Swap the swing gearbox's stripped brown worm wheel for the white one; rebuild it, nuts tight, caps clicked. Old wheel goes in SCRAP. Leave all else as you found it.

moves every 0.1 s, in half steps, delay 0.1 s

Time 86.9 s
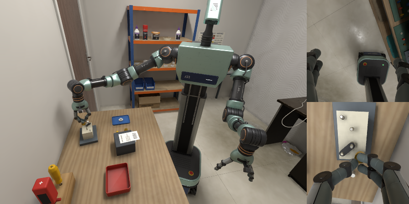C531 R394653444500600500411500454000t500492645i512506646m488506646e455597496 L603659363500600500404500528126t500575645i512426647m488426647e624626435

R502510501500456500500
R499522502500412500500
R499520502500388500500
R501510504500384500500
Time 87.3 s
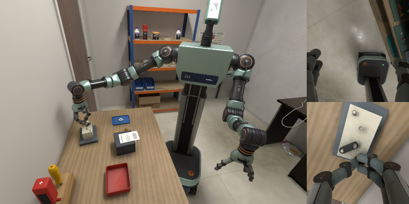C531 R393655444500600500444500417000t500492645i512506645m488505645e455597495 L603659363500600500404500528126t500575645i512426647m488426647e624626435

R501508504500382500500t500501500m500503501
R499508504502382501500
R499508504502382501500t500502499
R497508501502382501500
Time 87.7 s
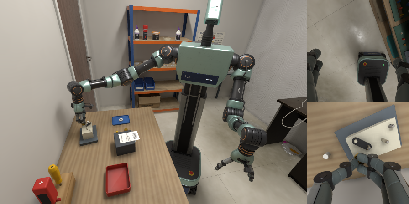C531 R393655444500600500525500403000t500493645i512506645m488505645e455597494 L603659363500600500404500528126t500575645i512426647m488426647e624626435

R497508501500382500500m500502501
R497508501500384500500
R498508499500384500500
R499508497502384501500t500500501
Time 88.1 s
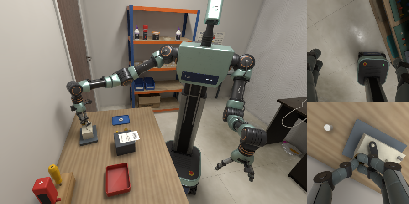C531 R392655444501600499589499454000t500493645i512506645m488506645e455596492 L603659363500600500404500528126t500575645i512426647m488426647e624626435

R501506498501382503500
R501496498499378502500m500501500
R501490498500412500500t500500499
R499490502500504500500
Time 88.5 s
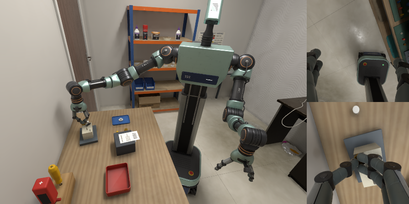C531 R392655443500600500595500530000t500493645i512507646m488506645e455595491 L603659363500600500404500528126t500575645i512426647m488426647e624626435

R502492505500582500500
R506494508500612500500
R506496506500618500500
R506496506500616500500
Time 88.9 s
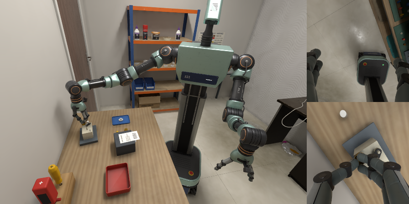C531 R392654444500600500593500462000t500493644i512506646m488506645e455595492 L603659363500600500404500528126t500575645i512426647m488426647e624626435

R506498506500616500500
R507498505500616500500
R507496505500614500500
R508496503500614500500
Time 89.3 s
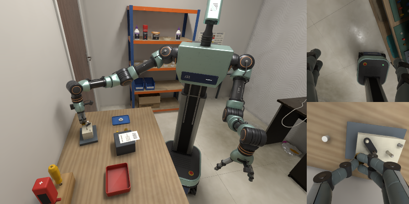C531 R392654444500600500534500406000t500493644i512506646m488506645e455596494 L603659363500600500404500528126t500575645i512426647m488426647e624626435

R508496503500614500500
R508498501500616500500
R508498501500614500500
R507496498500616500500
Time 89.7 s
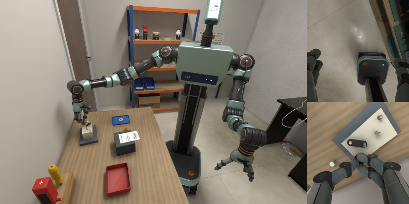C531 R393654444500600500454500411000t500493644i512506646m488506645e455597495 L603659363500600500404500528126t500575645i512426647m488426647e624626435

R507496498500616500500
R507496498500616500500
R505498498500620500500
R503498497499622502500
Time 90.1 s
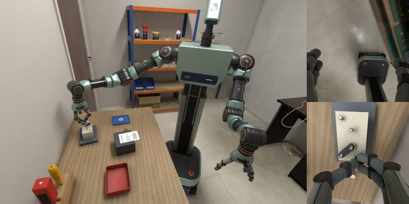C531 R394654443501600500403501476000t500493644i512506646m488506645e455597495 L603659363500600500404500528126t500575645i512426647m488426647e624626435

R503496497499622502500
R503496497500622500500
R501496498500620500500
R499498497500622500500
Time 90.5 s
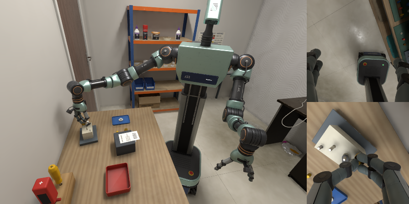C531 R394654442500600500419500559000t500493644i512506646m488506645e455597493 L603659363500600500404500528126t500575645i512426647m488426647e624626435

R498498499500620500500
R500496500500620500500
R499496502500622500500
R499498504500622500500
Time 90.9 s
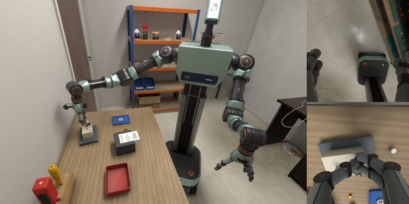C531 R393654442501600500493500600000t500493644i512506646m488506645e455596492 L603659363500600500404500528126t500575645i512426647m488426647e624626435

R499498504500618500500
R499498502499584502500
R501498503499538502500
hold
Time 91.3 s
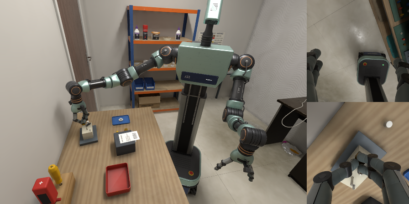C531 R392655442500600500551500586000t500493644i512506646m488506645e455596492 L603659363500600500404500528126t500575645i512426647m488426647e624626435

hold
R506504502502452501500
R508510501502406501500
R510508501500384500500
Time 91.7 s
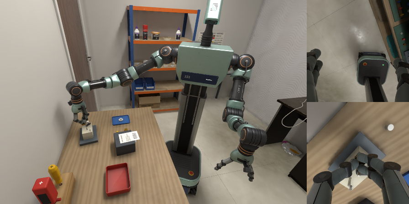C531 R393655442500600500522500598000t500492644i512506645m488506645e456596492 L603659363500600500404500528126t500575645i512426647m488426647e624626435

R510508501500378500500
R510508501501376498500t500501501
R510506501501374498500t500502501
R509506503501374498500t500503500
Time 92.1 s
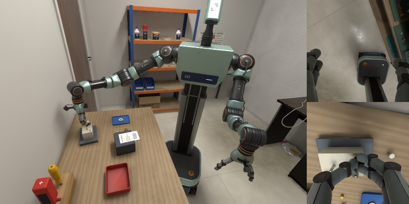C531 R393655442499600500438499579000t500493645i512507645m488506645e456597493 L603659363500600500404500528126t500575645i512426647m488426647e624626435

R509508505501376498500
R508508507501378498500
R506508508501378498500
R504508508501384498500
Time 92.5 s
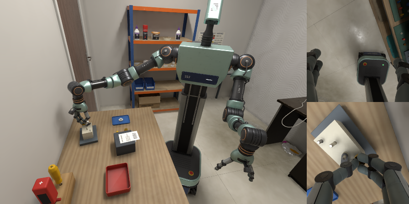C531 R394655443499600500400499503000t500493645i512507645m488506645e455597495 L603659363500600500404500528126t500575645i512426647m488426647e624626435

R504508508501382498500
R504508508501382498500
R502508507502382501500
R500508506502382501500
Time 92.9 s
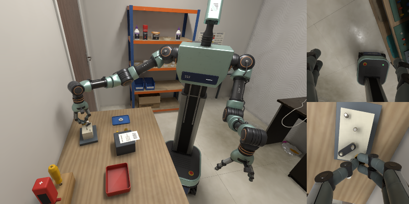C531 R394655444500600499432499427000t500493645i512507645m488506645e455597495 L603659363500600500404500528126t500575645i512426647m488426647e624626435

R500508506500382500500
R499508504501380498500
R499508504503380499500
R497508501502382501500
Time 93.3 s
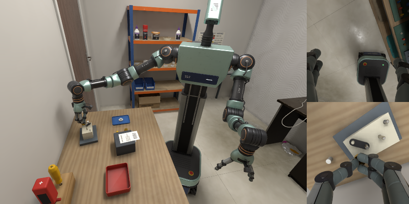C531 R393655444500600500509500400000t500493645i512507645m488506645e455597494 L603659363500600500404500528126t500575645i512426647m488426647e624626435

R497508501500380500500
R497508501500382500500
R498508499500382500500
R501506498499382502500
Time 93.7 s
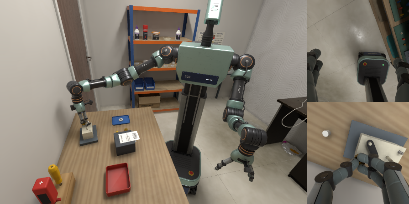C531 R392655444501600500581499441000t500493645i512507645m488506645e455596493 L603659363500600500404500528126t500575645i512426647m488426647e624626435

R501498498499382502500
R501490498500402500500
R502490501500486500500t500499499
R505490504500568500500
